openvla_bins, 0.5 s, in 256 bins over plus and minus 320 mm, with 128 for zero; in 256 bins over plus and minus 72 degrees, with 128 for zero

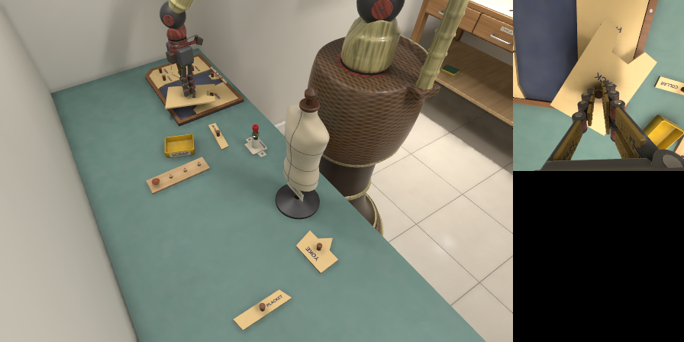R -262 -311 1296, 1 67 74, 68 54 -50, 12. Base. Camera 852, -1 -66 -75

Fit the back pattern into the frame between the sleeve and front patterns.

128 93 161 127 103 100 13 128 128 128
